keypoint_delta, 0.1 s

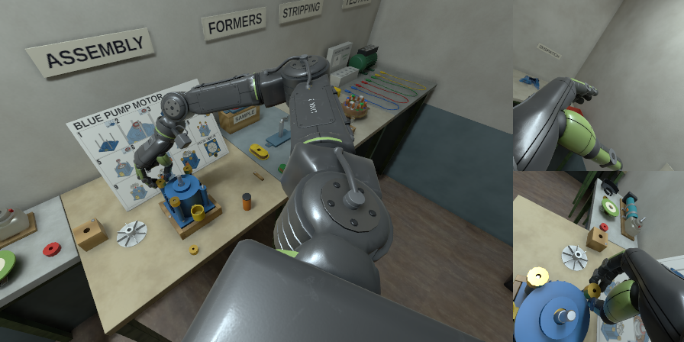R -269 465 422, 1 100 0, -91 0 -42, 15, tips 14 32 123, 25 64 125, 6 60 124, -10 41 58, -22 41 53. L -515 17 -209, -75 16 64, 66 29 69, 96, tips 15 12 123, 21 -106 124, 4 -106 125, -13 -107 122, -28 -104 102. Base. Head -65 45. Camera 1428, 0 71 70, 100 0 0

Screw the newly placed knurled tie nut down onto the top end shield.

R501500497490500490512500514t507511497i498491498m500497499r500500499l500501498 L500500500500500499500500499 B500500500
